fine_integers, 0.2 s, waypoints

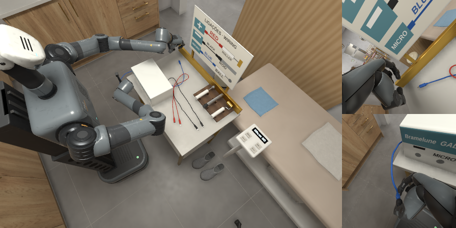R 265 229 814, -67 41 -62, 74 26 -62, 0, tips 18 34 107, 25 56 109, 6 45 64, -13 42 57. L 732 266 942, 5 21 -98, -99 -9 -7, 10, tips 18 -28 107, 26 -65 109, 6 -44 75, -13 -40 67. Base. Camera 293 -487 1827, 19 35 -92, 88 -47 0
26508,22882,81377,-15022,-16775,1971,19,1762,3393,10746,2473,5588,10921,560,4536,6358,-1350,4227,5681,73233,26575,94200,-21791,19843,1492,1019,1754,-2775,10744,2559,-6489,10905,560,-4399,7502,-1311,-4032,6664,0,0,0

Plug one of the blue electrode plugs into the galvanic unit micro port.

27744,21609,81689,-14882,-18586,1733,0,2005,4788,10049,2376,4118,9929,560,4538,6349,-1327,4153,5719,73222,26587,94213,-21790,19842,1491,1023,1763,-2769,10738,2541,-6515,10901,560,-4401,7512,-1331,-4030,6673,6,3,2
